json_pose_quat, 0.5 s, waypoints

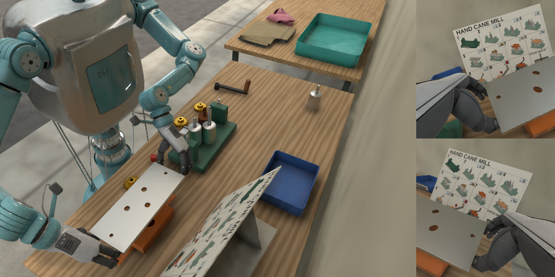R 478 -454 111, 0 42 -91, 100 -8 -3, 54, tips 16 13 124, 21 82 125, 4 81 125. L 481 -168 110, 0 -41 -91, -100 -6 3, 54, tips 15 -12 124, 21 -81 126, 5 -81 125. Base. Camera 851 -625 797, -34 64 -69, 88 48 1
{"right": {"position": [0.478, -0.454, 0.111], "rotation": [0.157, -0.719, -0.661, -0.147], "gripper": 0.054, "thumb": [0.016, 0.013, 0.124], "index": [0.021, 0.082, 0.125], "middle": [0.004, 0.081, 0.125]}, "left": {"position": [0.481, -0.168, 0.110], "rotation": [0.155, 0.715, -0.666, 0.144], "gripper": 0.054, "thumb": [0.015, -0.012, 0.124], "index": [0.021, -0.081, 0.126], "middle": [0.005, -0.081, 0.125]}, "base": [0.000, 0.000, 0.000]}

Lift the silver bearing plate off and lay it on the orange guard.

{"right": {"position": [0.478, -0.448, 0.042], "rotation": [0.157, -0.717, -0.663, -0.148], "gripper": 0.055, "thumb": [0.022, 0.011, 0.125], "index": [0.023, 0.081, 0.126]}, "left": {"position": [0.479, -0.173, 0.043], "rotation": [0.158, 0.712, -0.668, 0.149], "thumb": [0.022, -0.012, 0.125], "index": [0.023, -0.081, 0.125]}}
